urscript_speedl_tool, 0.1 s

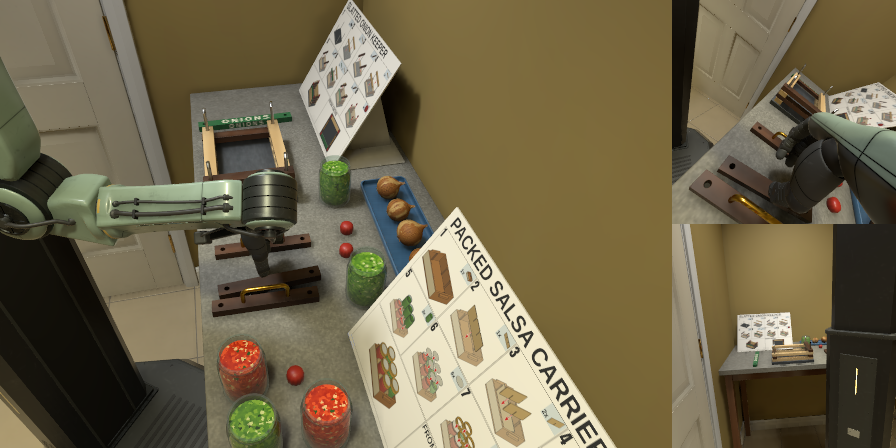R -123 645 602, 1 100 0, -22 0 97, 35, tips 19 29 148, 31 83 150, 8 83 150, -13 49 79. Base. Camera 711, 1 68 73, 100 -2 0

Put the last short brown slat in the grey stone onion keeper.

speedl(in_tool([0.001, 0.005, 0.003, 0.00, 0.00, 0.00]), a=5)
rq_move(177)
set_thumb([0.000, 0.000, 0.000])
set_index([0.000, 0.000, 0.000])
set_middle([0.000, 0.000, 0.000])
set_ring([0.000, 0.000, 0.000])
set_base([0.000, 0.000, 0.00])
